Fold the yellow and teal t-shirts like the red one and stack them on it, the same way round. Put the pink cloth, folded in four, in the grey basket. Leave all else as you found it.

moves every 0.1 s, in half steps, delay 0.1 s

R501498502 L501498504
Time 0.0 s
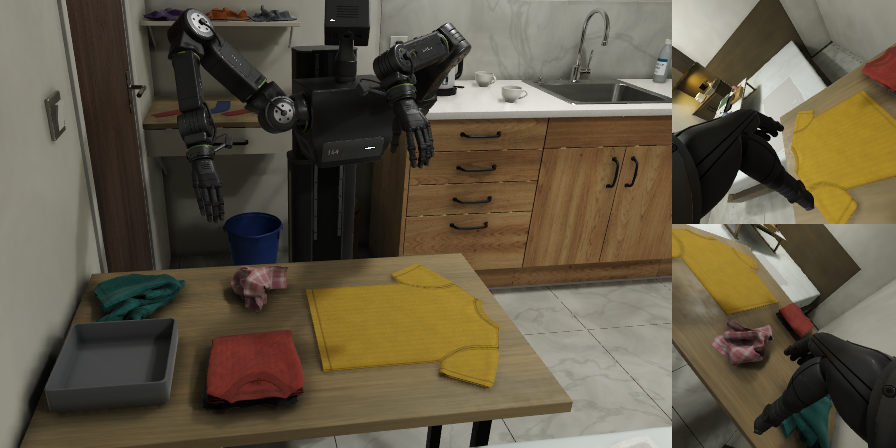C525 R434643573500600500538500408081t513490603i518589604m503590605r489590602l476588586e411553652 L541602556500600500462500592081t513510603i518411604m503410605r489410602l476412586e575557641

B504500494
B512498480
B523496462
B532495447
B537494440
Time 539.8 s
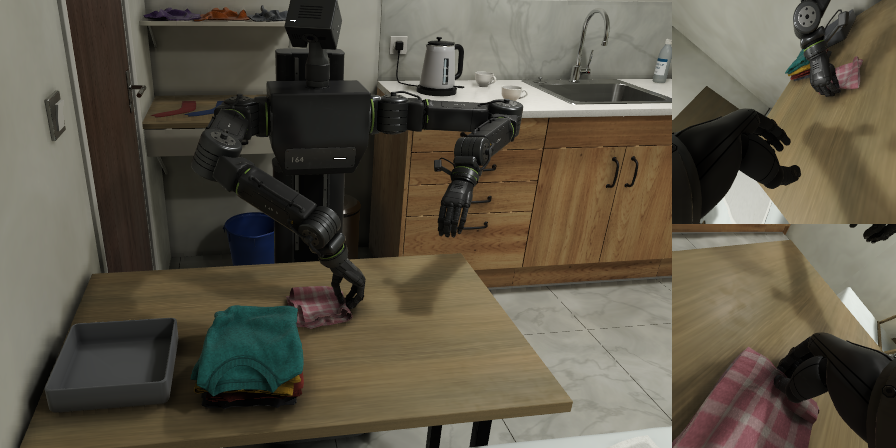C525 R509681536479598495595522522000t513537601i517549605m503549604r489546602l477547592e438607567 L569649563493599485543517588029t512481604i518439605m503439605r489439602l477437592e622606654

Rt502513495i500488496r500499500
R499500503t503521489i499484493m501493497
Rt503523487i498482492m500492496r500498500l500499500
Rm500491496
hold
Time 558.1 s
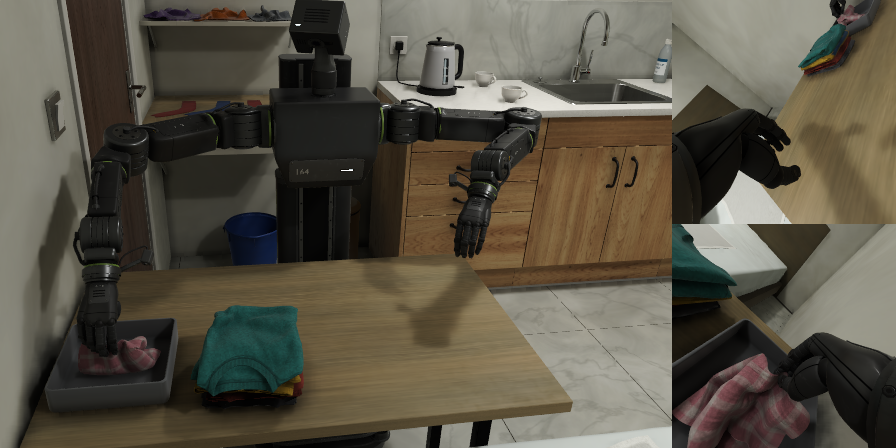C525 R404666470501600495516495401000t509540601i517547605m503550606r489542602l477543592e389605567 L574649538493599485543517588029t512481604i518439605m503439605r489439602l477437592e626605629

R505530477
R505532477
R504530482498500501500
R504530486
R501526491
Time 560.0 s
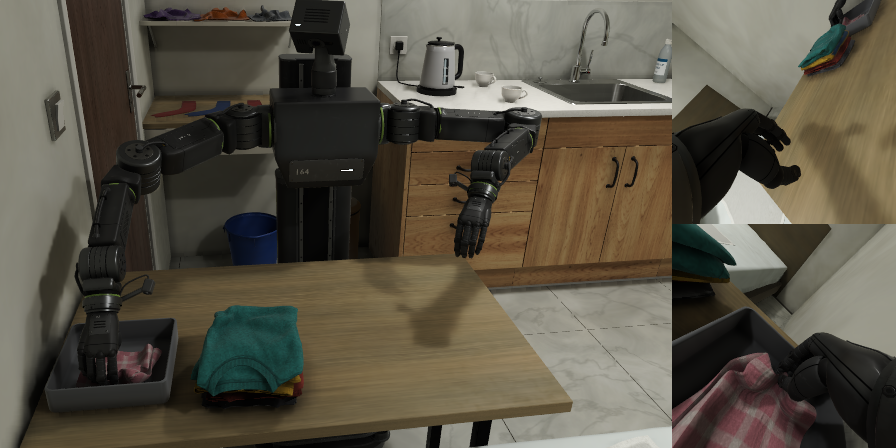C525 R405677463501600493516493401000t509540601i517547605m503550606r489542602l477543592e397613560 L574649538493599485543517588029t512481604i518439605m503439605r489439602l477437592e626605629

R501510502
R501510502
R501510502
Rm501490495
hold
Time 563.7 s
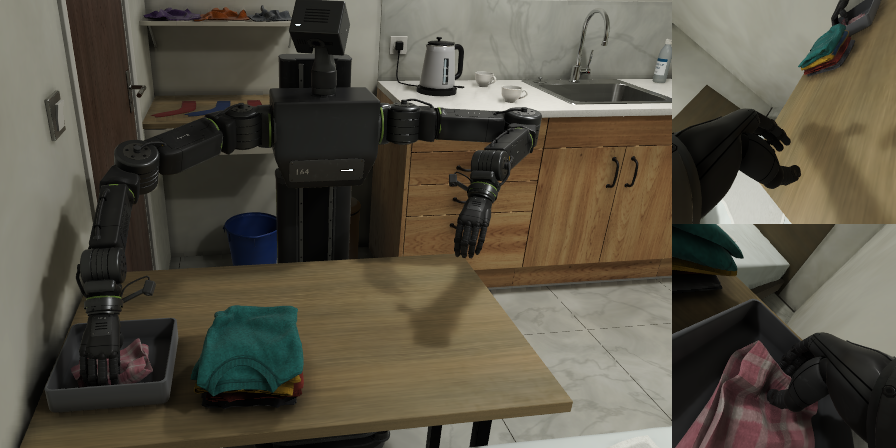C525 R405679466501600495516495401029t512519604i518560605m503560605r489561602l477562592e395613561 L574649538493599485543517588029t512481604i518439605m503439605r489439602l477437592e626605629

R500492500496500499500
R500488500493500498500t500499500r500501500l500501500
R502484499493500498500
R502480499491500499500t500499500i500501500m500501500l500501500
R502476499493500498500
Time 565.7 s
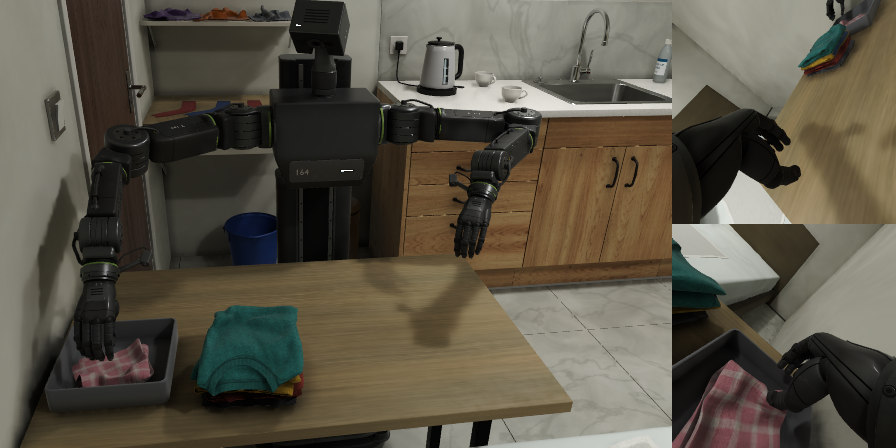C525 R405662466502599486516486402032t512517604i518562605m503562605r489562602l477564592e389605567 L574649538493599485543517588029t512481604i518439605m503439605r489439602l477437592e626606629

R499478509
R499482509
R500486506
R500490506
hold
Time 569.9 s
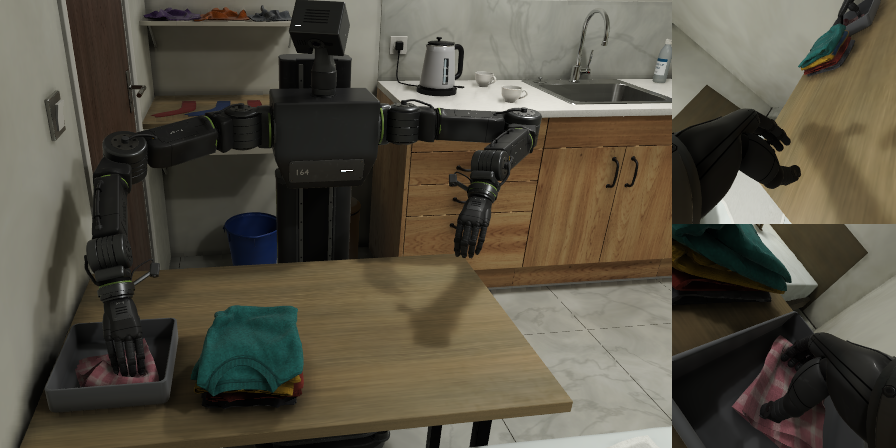C525 R411678479500600500540500409062t512502604i518576605m503576605r490577602l477577591e387610569 L574649538493599485543517588029t512481604i518439605m503439605r489439602l477437592e626606629

R513490508
R506482504497500499500
R501474504
R499472503497502497500t500501500r500498500l500499500
R496470501495504498500i500499500r500499500l500501500
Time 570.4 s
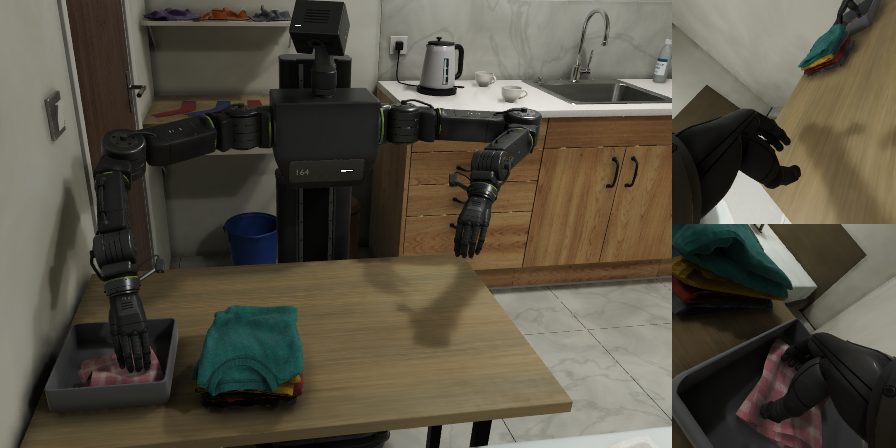C525 R413676480500600499540499409062t512502604i518576605m503576605r490577602l477577591e386609570 L574649538493599485543517588029t512481604i518439605m503439605r489439602l477437592e626606629

R496470499495504498500i500501500r500499500l500499500
R493470498495506498500t501506500i500498500m500498500r500495500l500497500
R490472497495506498500t500501500r500499500l500501500
R490472497495506498500t500505500
R490472495495506498500t500499500l499504499
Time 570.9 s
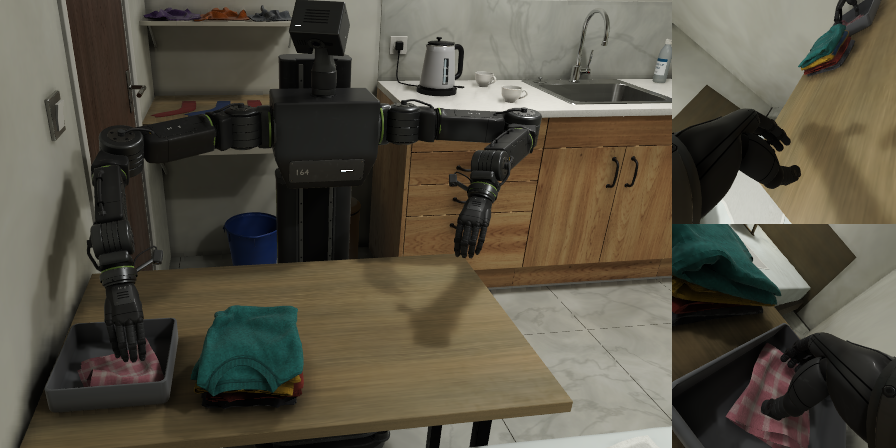C525 R412671479502600495537495407057t513506604i518575605m503575605r490573602l477573592e384608572 L574649538493599485543517588029t512481604i518439605m503439605r489439602l477437592e626606629

R490472495496506499500
R490472495496506499500t500499500i500499500m500499500r500499500e496488501
R490474495496508499500e499488504
R490474495495508498500i500498500m500498500l500499500e499490503
R489474493495508498500t500505500m500499500e499492503
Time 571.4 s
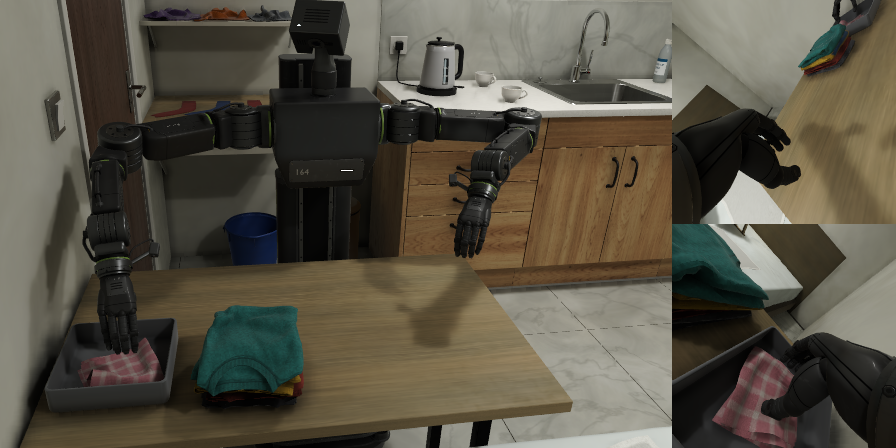C525 R410666478502600492533492406056t513505604i518574605m503574605r490574602l477576592e384606573 L574649538493599485543517588029t512481604i518439605m503439605r489439602l477437592e626605629

R491474493495506498500t500501500m500499500r500499500l500499500e501492497
R491474493496506499500t500505500i500498500m500499500
R493474492496508499500t500499500i499500500m501500500r500499500l500499500
R492474490496508499500i500499500m500499500r500499500
R492474490496508499500t500499500r500498500l500499500
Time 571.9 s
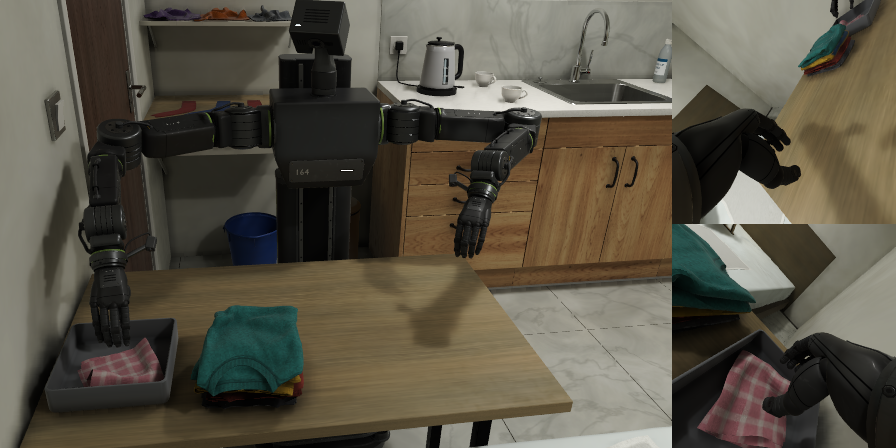C525 R408661476503599489528489405051t513509605i517572605m504572605r490573602l477574592e383604574 L574649538493599485543517588029t512481604i518439605m503439605r489439602l477437592e626606629

R492476488496508499500i500499500m500498500
R492476488496508499500t500501500i500499500m500498500l500499500
R492476488496506499500t500505500i500498500m500499500
R494478489496506499500t500501500m500499500r500499500l500499500
R495480491497506499500i500499500
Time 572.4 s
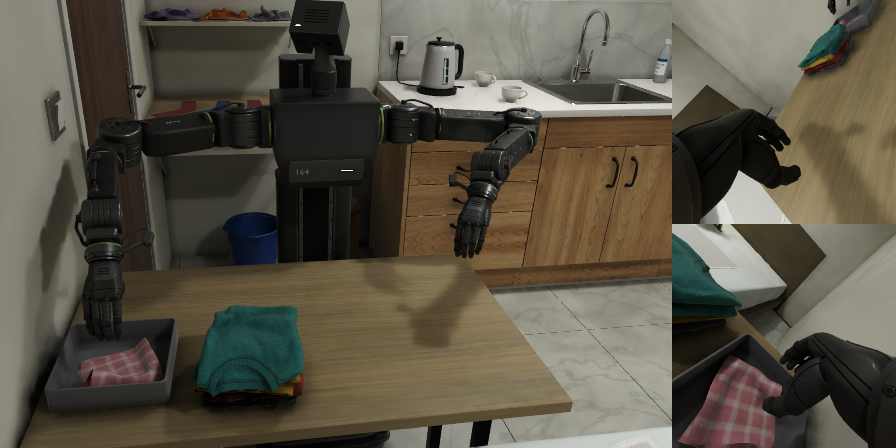C525 R406656473503599486523486404048t513510605i518570605m503571605r490571602l477572592e383603574 L574649538493599485543517588029t512481604i518439605m503439605r489439602l477437592e626606629

R495484493497504499500
R496488495
R497492497497502499500
hold
hold
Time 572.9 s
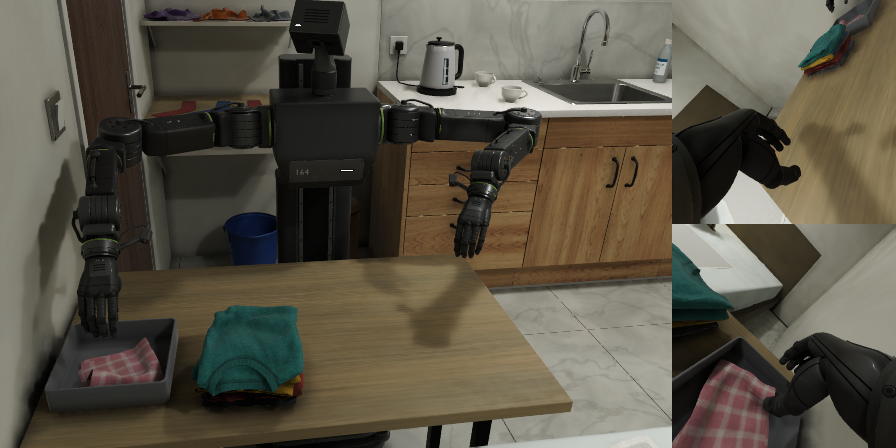C525 R405654472504599485521484403049t512509604i518570605m503570605r490570602l477572592e384603573 L574649538493599485543517588029t512481604i518439605m503439605r489439602l477437592e626606629

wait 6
R503494503501498502500
R506492504501496502500t500499500i500501500m500501500r500501500l500501500
R513486506501490502500
R520480510502486499500t500498500i500502500m500502500r500502500
R530472513502478499500t500498500l500501500
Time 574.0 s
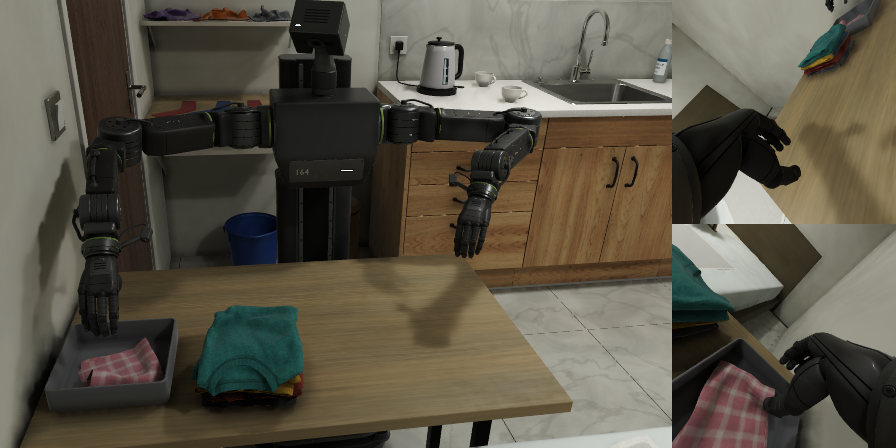C525 R406653472503599485523485404050t512509604i518570605m503571605r490571602l477573592e384602573 L574649538493599485543517588029t512481604i518439605m503439605r489439602l477437592e626606629

R537466515503474501500t500497500i500503500m500502500r500503500l500503500
R544464516503468501500m500502500l501501500
R551466518503464501500t500497500i500503500m500502500r500503500l501500500
R554472521504462501500t500497500m500503500l500502499
R557478523504460501500i500502500r500502500
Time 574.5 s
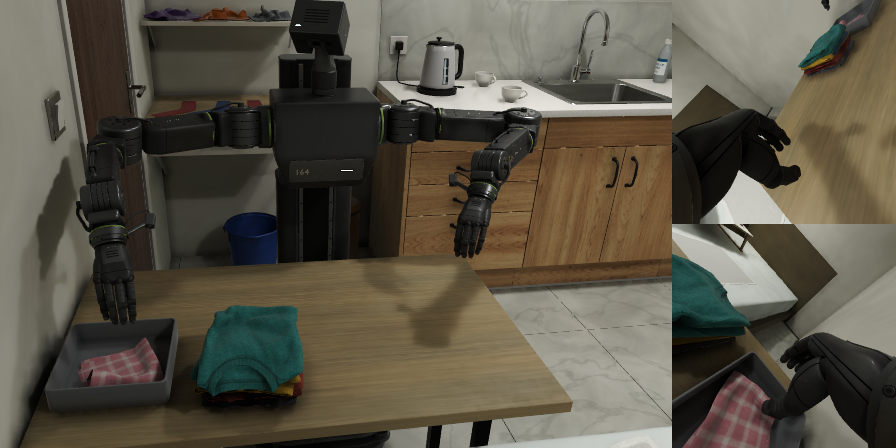C525 R413647474505599487539486409056t512506604i518573606m503573605r490574602l477574592e384602573 L574649538493599485543517588029t512481604i518439605m503439605r489439602l477437592e626606629

R558484522505460502500t500497500i500502500m500503500r500502500l500504499
R561490523503460503500i500503500m500503500r500503500l500503499
R563492523503460503500t500497500
R563494523503460503500t500497500i500503500m500502500r500503500l500501499e519494476
R563494523503460503500m500502500l500503499
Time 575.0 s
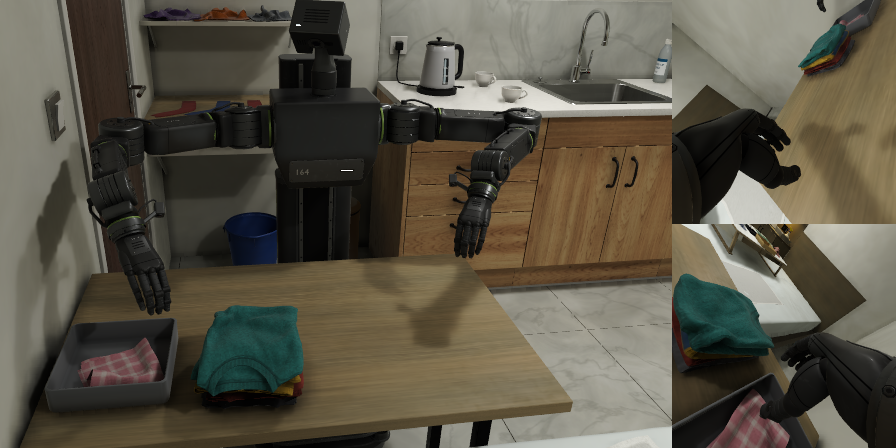C525 R424645478506599491562490422063t512502605i518577606m503577605r490578602l477578591e386602571 L574649538493599485543517588029t512481604i518439605m503439605r489439602l477437592e626606629

R564494524503462503500t500497500i500503500m500503500r500503500l499505498
R564496524503462503500
R565496522503462503500t501497500i500503500m500503500r500503500l500503499
R562498521503460503500
R562498521503460503500t500498500i500502500m500502500r500503500l500502499
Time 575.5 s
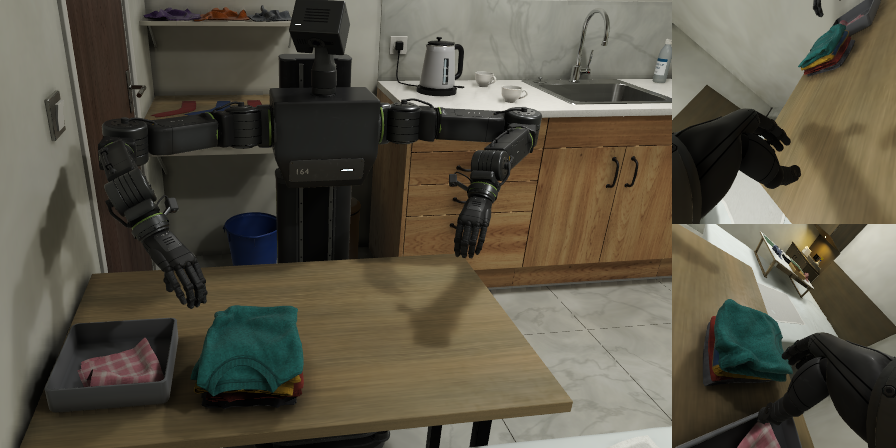C525 R437644483505600495581493441071t512498605i518581606m503581605r490581602l476582589e389601566 L574649538493599485543517588029t512481604i518439605m503439605r489439602l477437592e626605629

R564500520504460505500
R567500521503462503500t500498500i500502500m500502500r500502500l500502499
R569504521501462504500m500502500e538500468
R567508521501462504500t500498500i500502500m500503500r500502500l500502499e539500467
R564510520501460504500m500502500e542498468
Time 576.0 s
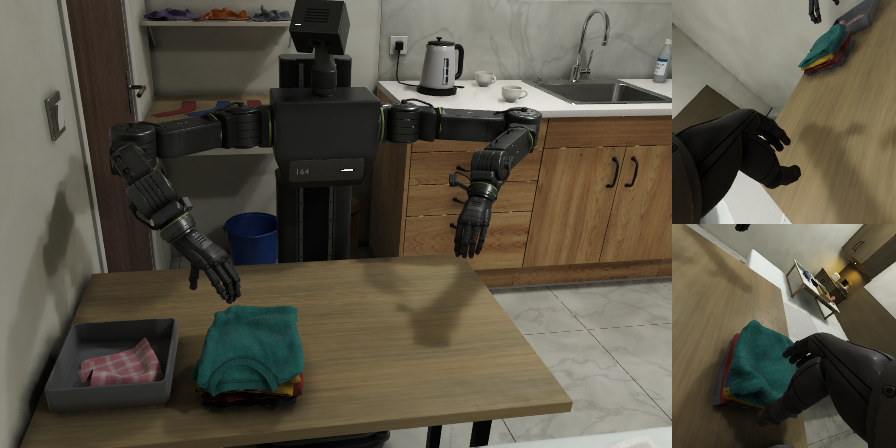C525 R450644486503600498593496464077t513494604i518584605m503584605r490584602l477584588e395601561 L574649538493599485543517588029t512481604i518439605m503439605r489439602l477437592e626605629

R560512519501460504500t500498500i500501500m500502500r500502500
R553516518501460504500
R544520516501462504500
R532534514501468502500
R523544511501476502500
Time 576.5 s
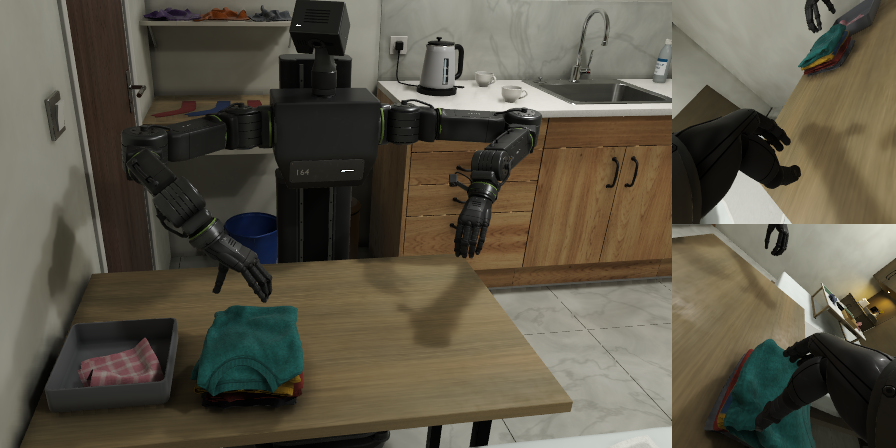C525 R461647489501600500600499491081t513492604i518586605m503586605r489587602l476585587e403602555 L574649538493599485543517588029t512481604i518439605m503439605r489439602l477437592e626606629

R512546509500484500500
R506540504
R501534504
R501528504
R499526503
